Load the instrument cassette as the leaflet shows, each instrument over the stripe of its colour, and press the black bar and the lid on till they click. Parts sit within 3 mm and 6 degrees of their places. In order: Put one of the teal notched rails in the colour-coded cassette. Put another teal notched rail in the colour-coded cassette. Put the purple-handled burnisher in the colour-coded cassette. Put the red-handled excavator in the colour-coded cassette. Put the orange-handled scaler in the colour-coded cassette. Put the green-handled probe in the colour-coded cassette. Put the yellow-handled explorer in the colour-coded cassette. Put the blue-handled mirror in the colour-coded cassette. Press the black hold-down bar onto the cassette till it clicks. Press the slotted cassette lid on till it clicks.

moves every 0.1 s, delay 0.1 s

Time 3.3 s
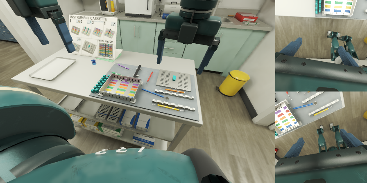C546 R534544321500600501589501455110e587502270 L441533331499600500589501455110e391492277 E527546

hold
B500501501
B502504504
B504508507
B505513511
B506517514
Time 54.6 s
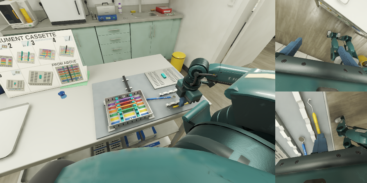C546 R556608332500600501530501405000e618544291 L382533223500600499582501558110e407492153 E465546

R484502492
R485502493
R485502492
R485502493
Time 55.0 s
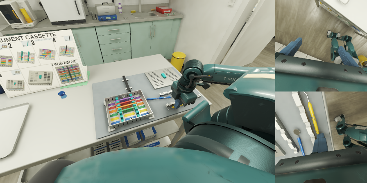C546 R550608329500600501530501405000e616542296 L382533223500600499582501558110e407492153 E465546

R485502493499500500500
R487502494
R492501496
R497500499
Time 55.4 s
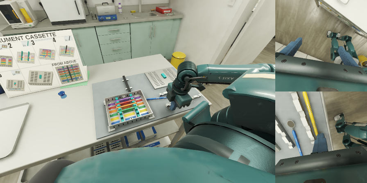C546 R545608327500600501530501405000e614540302 L382533223500600499582501558110e407492153 E465546

R499499500
R500496500
R500491500
R500487500500500500529
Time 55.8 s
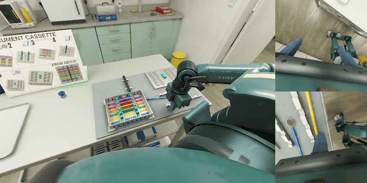C546 R544606327500600500530500405000e614540301 L382533223500600499582501558110e407492153 E465546

R500485502
R500485502
R500486502e500504499
R499488502
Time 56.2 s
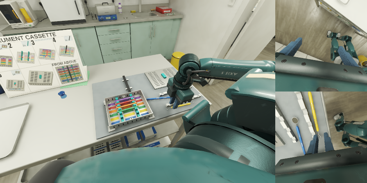C546 R544600327500600501530501405027e615541300 L382533223500600499582501558110e407492153 E465546

R499493502
hold
hold
hold
R510502504500501500497
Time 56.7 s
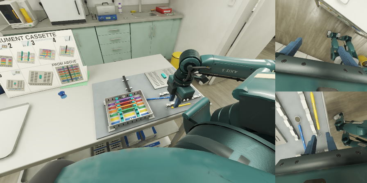C546 R544598328500600500530500405029e614542301 L382533223500600499582501558110e407492153 E465546

R521503508500502500500
R531505512500503501500
R537506515500504501500e511510468
R532505513500503500500e507509476
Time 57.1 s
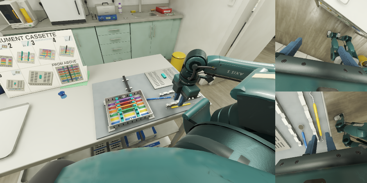C546 R555600332499600500527500404026e619545289 L382533223500600499582501558110e407492153 E465546

R523503509500502499500e504506485
R512501505
hold
hold
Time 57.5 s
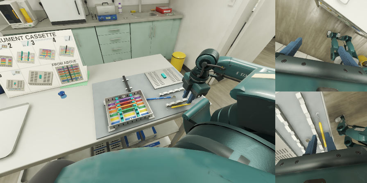C546 R563601335499600500524500403026e620547285 L382533223500600499582501558110e407492153 E465546

hold
R499506498501500500486
R498513496
R499515497
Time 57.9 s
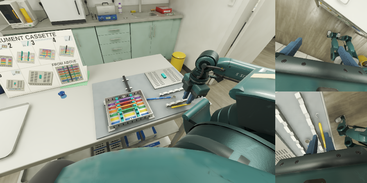C546 R563605334500600501524501403012e620546285 L382533223500600499582501558110e407492153 E465546

R499515499
R500513500
R500511500
R500506500
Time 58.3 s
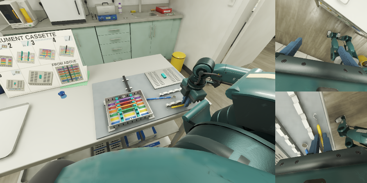C546 R563610334500600501524501403012e620545285 L382533223500600499582501558110e407492153 E465546

hold
R500500500
hold
R500500500500501500488
hold
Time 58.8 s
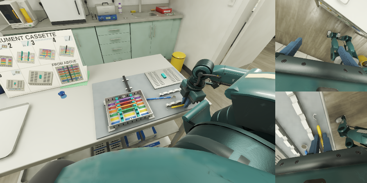C546 R563610334500600501524501403009e620545285 L382533223500600499582501558110e407492153 E465546

R500500500500500500500
hold
R500499500
R500491500e500504498
R500482500e500505497
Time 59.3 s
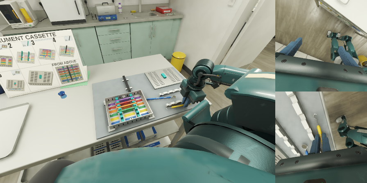C546 R563608334500600501523501403008e620546285 L382533223500600499582501558110e407492153 E465546

R500476500e500503498
R499474499e500501500
R492476498e498500507
R484480497500499500500
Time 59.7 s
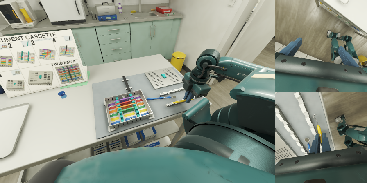C546 R561598333499600501523501403008e619547286 L382533223500600499582501558110e407492153 E465546

R472487495
R462493493499499500500
R455498491499498499500
R453500490500498500500
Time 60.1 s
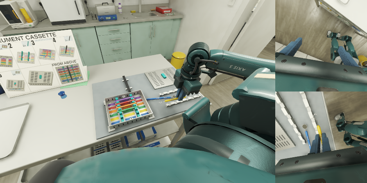C546 R546594331500600501526501403008e614541301 L382533223500600499582501558110e407492153 E465546

R452500490500498500500
R453500491500498501500
R452500491500498501500
R452500491500498501500e453479541
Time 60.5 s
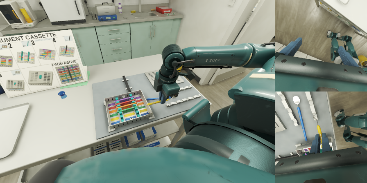C546 R524594327500600501529501404008e599532322 L382533223499600499582501558110e407492153 E465546

R452500491500498500500e448478537
R453500491
R456502491499499501500
R463505493499498501500
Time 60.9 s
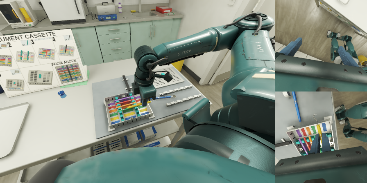C546 R502594322500600500531500405008e576523336 L382532223500600499582501558110e407492153 E465546

R476510496
R489514498
R497510500
hold
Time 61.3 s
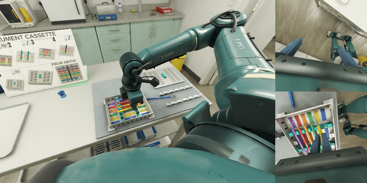C546 R497598321500600500532500405008e567524339 L382532223500600499582501558110e407492153 E465546

hold
hold
hold
R500505500
R499510500
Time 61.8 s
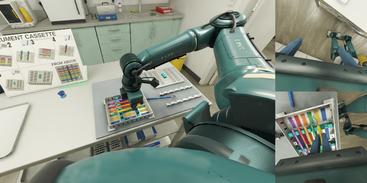C546 R497599322500600500532500405008e567525339 L382532223500600499582501558110e407492153 E465546

R499512501
R499512501
R499510500
R500508499
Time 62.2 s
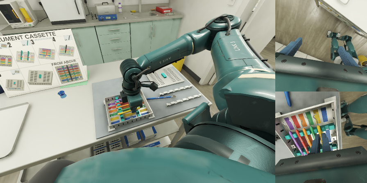C546 R496604322500600500532500405008e566527340 L382532223500600499582501558110e407492153 E465546

R500505500
R500503500500500500510
R500501500500500500505
hold
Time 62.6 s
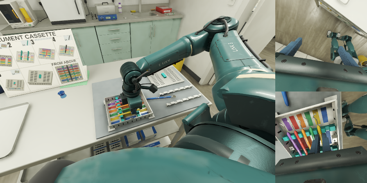C546 R496606322500600500532500405013e565528340 L382532223500600499582501558110e407492153 E465546

hold
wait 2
R500492500
R501483500
R503477502e507488497
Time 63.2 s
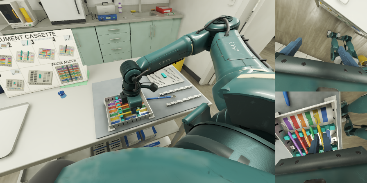C546 R497601322500600500532500405013e567526340 L382532223500600499582501558110e407492153 E465546

R505476504500501500500e511488496
R513481510500503500500e519492492
R522487516500504500513e529499488
R530493523500505500500
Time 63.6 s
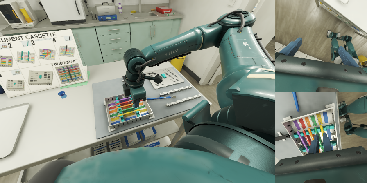C546 R502594326499600500529501404016e575523336 L382533223500600499582501558110e407492153 E465546

R535497527500507500500
R538500529500507500500
R537501528500507500500
R533501525500506499500
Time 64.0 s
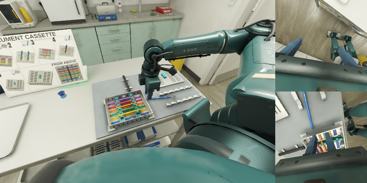C546 R521593339499600500517500401026e593529327 L382533223500600499582501558110e407492153 E465546

R528502522500505499500
R521504517500504500500
R515505512501503500500
R508504506
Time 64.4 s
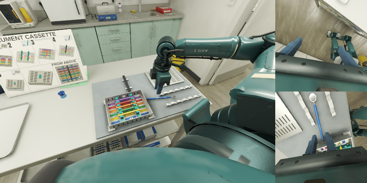C546 R529595346499600501512501401026e600532321 L382533223500600499582501558110e407492153 E465546

hold
hold
hold
R500509499500501500489
R501518498
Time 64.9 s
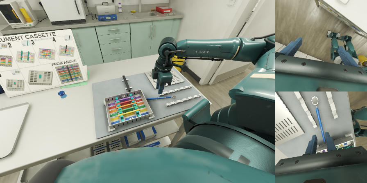C546 R529596346499600501512501401026e600533321 L382533223500600499582501558110e407492153 E465546

R501519499
R501517499
R501516499
R500515500500500500500
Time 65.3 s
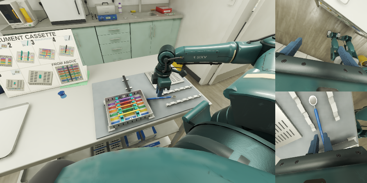C546 R530605345500600501511501401015e599534321 L382533223500600499582501558110e407492153 E465546

R499513500
R500511500
hold
Re498497500
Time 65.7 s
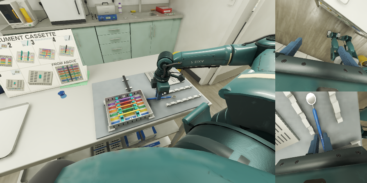C546 R530609345500600501511501401015e598534322 L382533223500600499582501558110e407492153 E465546

R500500500
R500500500500500500485
hold
hold
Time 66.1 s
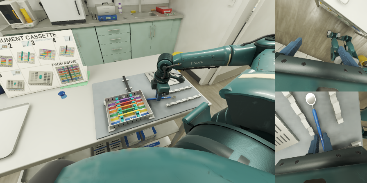C546 R530610345500600501511501401009e598534322 L382533223500600499582501558110e407492153 E465546

hold
R499495500
R500486500
R500477500
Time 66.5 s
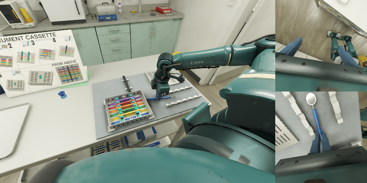C546 R530608345500600501511501401008e599534322 L382533223500600499582501558110e407492153 E465546

R500472500
R495473496
R486479489500498499500
R476486481500496499500
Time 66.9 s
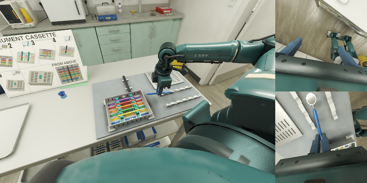C546 R528597344500600501511501401008e598532322 L382533223500600499582501558110e407492153 E465546

R468493473500495500500e475488519
R463497469500494500500e467485523
R460499468500493500500e460485525
R460500467499493500500e456488524
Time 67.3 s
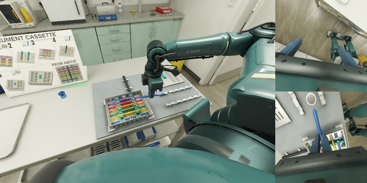C546 R511594330501600501521501402008e584526332 L382533223500600499582501558110e407492153 E465546

R460500467499494501500e451488520
R461502468500494501500
R464503471500495501500
R473507478500496501500
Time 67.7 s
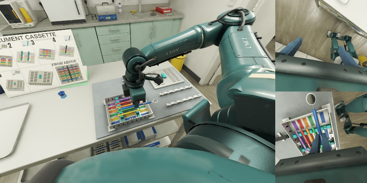C546 R496594318500600501529501404008e563522340 L382533223500600499582501558110e407492153 E465546

R485513488
R494513495499499500500
R499507499
hold
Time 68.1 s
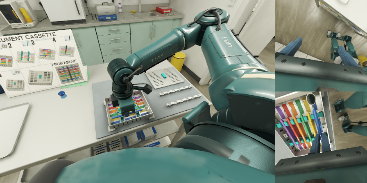C546 R489599313500600500532500405008e556523342 L382533223500600499582501558110e407492153 E465546

R500500500
hold
R500503500
R499508501
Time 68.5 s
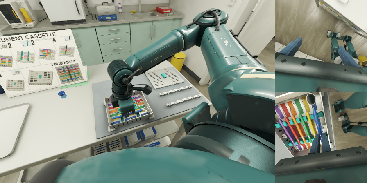C546 R490599313500600500532500405008e556524342 L382533223500600499582501558110e407492153 E465546

R499511501501500501500
R499512500
R500511500
R500509500
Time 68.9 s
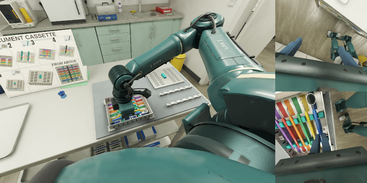C546 R489604313499600501532501405008e555526342 L382533223500600499582501558110e407492153 E465546

R500507500
R500504500
R500502500500500500510
R500501500500500500505
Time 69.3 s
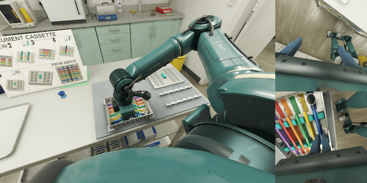C546 R489606313499600501532501405010e554527342 L382533223500600499582501558110e407492153 E465546

hold
hold
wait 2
R500491500
R500482501e503487498
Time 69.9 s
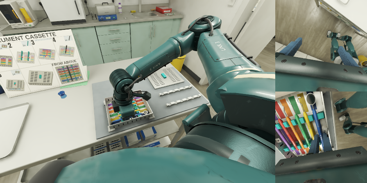C546 R489605313499600501532501405013e555527342 L382533223500600499582501558110e407492153 E465546

R500476504500502500500
R500476508500507500500
R499481519500514499500
R498489528499521499518
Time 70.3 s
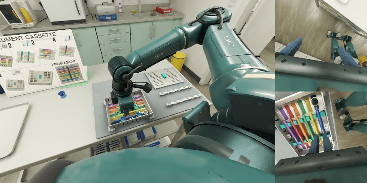C546 R489595318499600501521501402013e558522341 L382533223500600499582501558110e407492153 E465546

R497495534499525500500
R497498536500527500500
R497499536501528500500
R497500536501528500500
